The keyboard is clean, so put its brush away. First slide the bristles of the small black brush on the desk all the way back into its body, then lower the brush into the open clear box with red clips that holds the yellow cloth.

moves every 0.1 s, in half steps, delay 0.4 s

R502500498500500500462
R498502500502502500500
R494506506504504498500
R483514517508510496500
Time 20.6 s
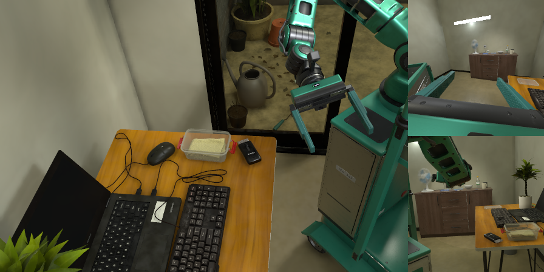C546 R563666403517513402403520486128e576625562

R469524529514518495500
R460532538520524493500
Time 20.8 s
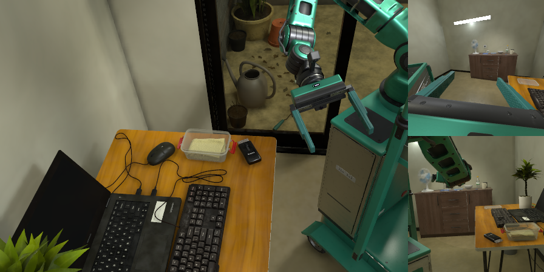C546 R563666403517513402403520486128e576625562

R452538544522526493500
R450542550524528493500
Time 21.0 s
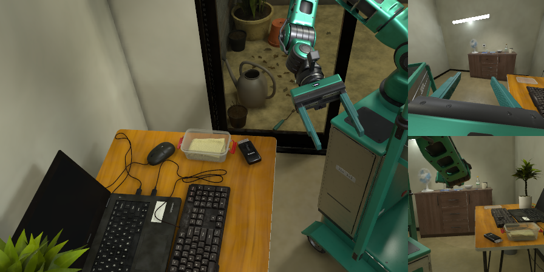C546 R562667404515514402403521488090e577624563

R448544552526530491500
R450542552526530491500e558454502
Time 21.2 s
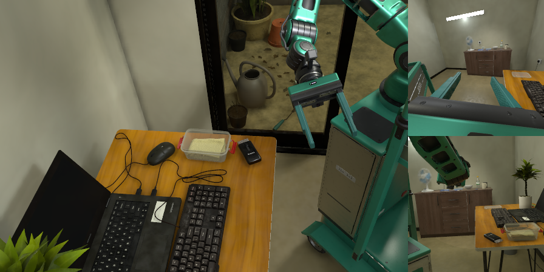C546 R559670408508519402403524496090e581621564

R450540552526530491500e550460498
R450540552526530491500e544460490
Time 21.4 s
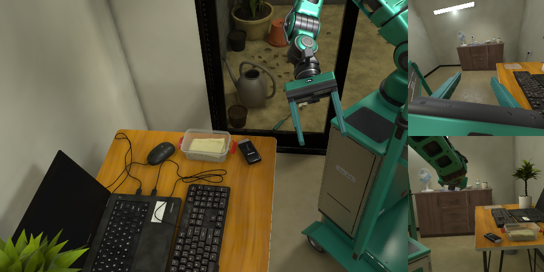C546 R553674413500527404404526507090e587615565

R448542554526530491500e541458480
R450542556526530491500
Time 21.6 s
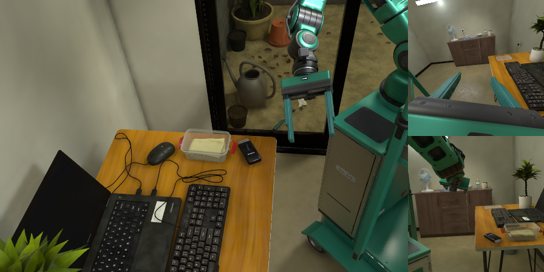C546 R548679418491536407406528520090e594609564

R450542556526530491500
R452540556526530493500
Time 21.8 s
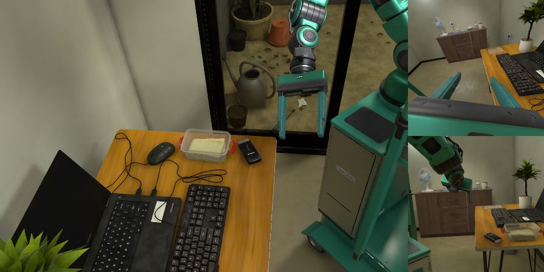C546 R542684426481547414411529536090e601601561

R452542558526530493500
R452542558526532491500
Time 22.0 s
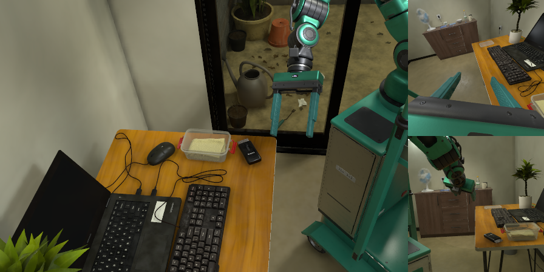C546 R537688430475553419415529544090e603598559

R452542558526532491500
R456542554526530491500e481492467
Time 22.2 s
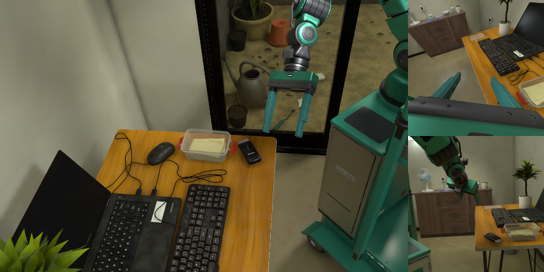C546 R532692436469561427421527555090e606592554

R460544552526530491500
R462550549526530491500
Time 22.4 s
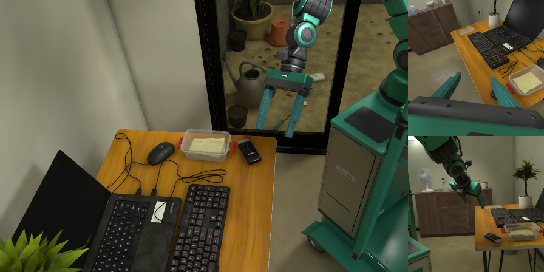C546 R526697444463569438431523568090e609586546

R468552543526530491500
R474552539524528493500
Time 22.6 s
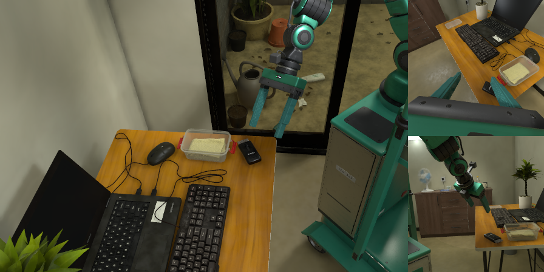C546 R521702450459576449439519577090e608584541

R479546533522526493500
R485536525518520495500
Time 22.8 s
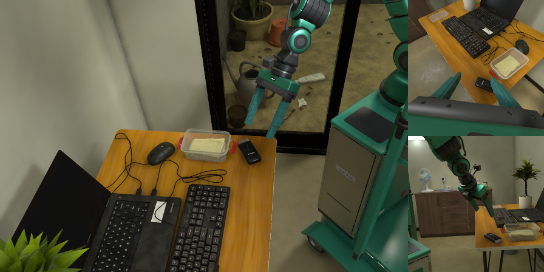C546 R517707455457581461448513585090e605583536

R489524514512512496500
R496512506508506498500
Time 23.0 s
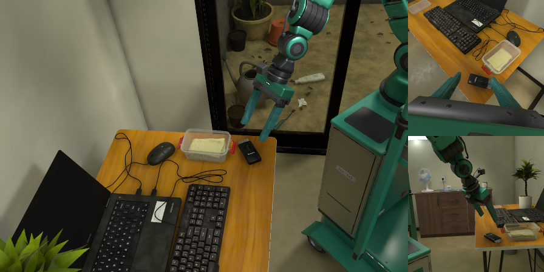C546 R514713460456585472457508590090e600584531

hold
hold
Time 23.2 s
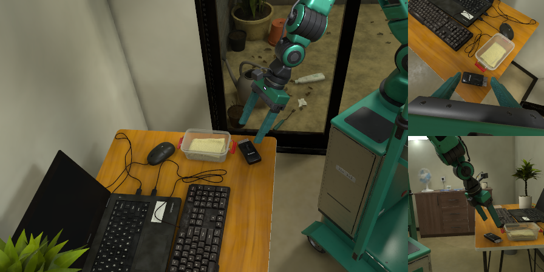C546 R512717463456588481465503593090e596585527

hold
hold
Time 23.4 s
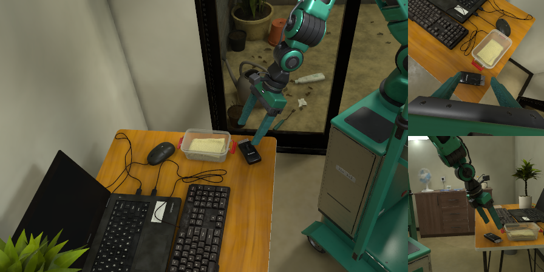C546 R511718464456588483467501594090e594585526

hold
hold
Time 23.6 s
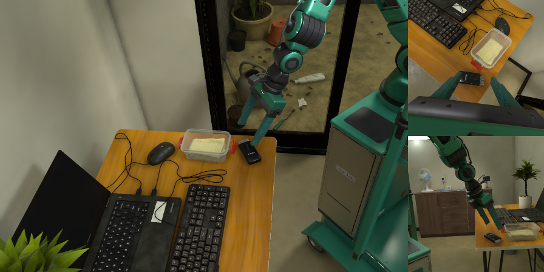C546 R511718464456589485467500594090e593586525

R502498496
hold
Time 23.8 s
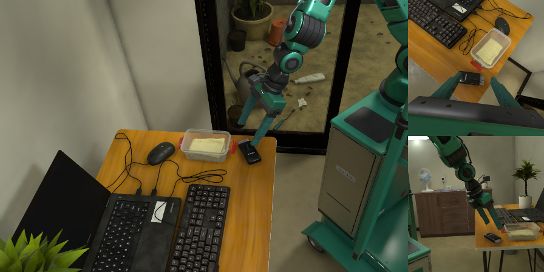C546 R511718464456589485467500594090e593586525

hold
R502500498500500500460
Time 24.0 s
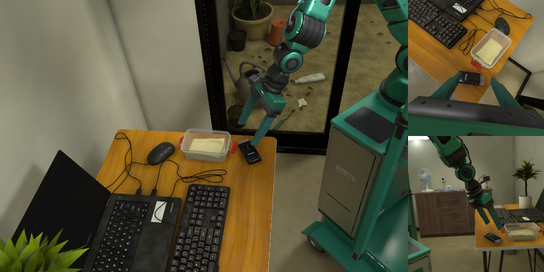C546 R511718464456589485467500594090e593586525

R498504498500500500460
R494512498500500500460
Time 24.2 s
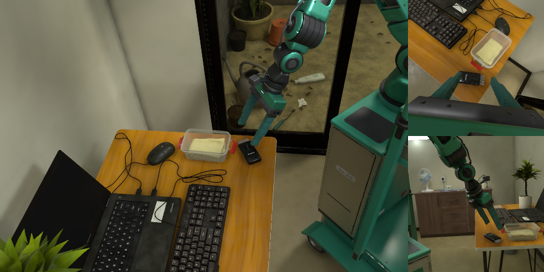C546 R511718464456589485467500594090e593586525

R490524496
R488534494
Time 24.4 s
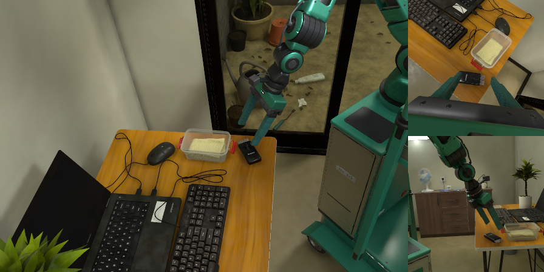C546 R511718464456589485467500594090e593586525

R488536496500500500460
R490532496500500500460
